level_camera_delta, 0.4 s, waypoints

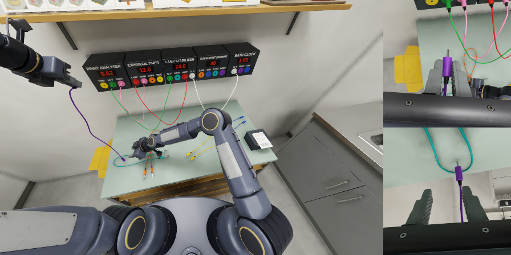R -340 653 362, -78 62 7, -8 0 -100, 42. L -412 246 407, 0 82 58, 100 0 0, 12. Base. Head 0 50. Camera 740, 0 77 64, 100 0 0

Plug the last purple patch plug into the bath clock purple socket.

R500500500 L500512501500500500488 B500500500
